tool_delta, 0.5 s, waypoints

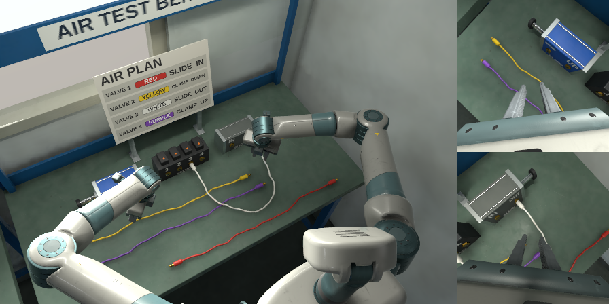R 192 1255 858, 9 96 26, 94 0 -33, 33. L -255 1256 600, -27 96 6, 17 -1 98, 36. Base. Camera 2235, 4 82 57, 100 -5 0

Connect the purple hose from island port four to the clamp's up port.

R421526521480499571501 L599320571520499430497 B500500500
